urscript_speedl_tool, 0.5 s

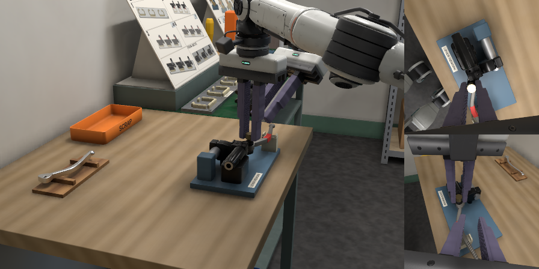R 133 353 1077, -58 67 -47, -63 0 78, 26. L 98 368 1000, 0 100 0, -82 0 58, 16. Base. Camera 455, 0 35 94, 100 0 0

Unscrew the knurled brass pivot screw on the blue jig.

speedl(in_tool([0.000, 0.000, 0.000, 0.00, 0.00, 0.00]), a=5) # right
rq_move(203) # right
speedl(in_tool([0.000, 0.000, 0.000, 0.00, 0.00, -1.07]), a=5) # left
rq_move(192) # left
set_base([0.000, 0.000, 0.000])
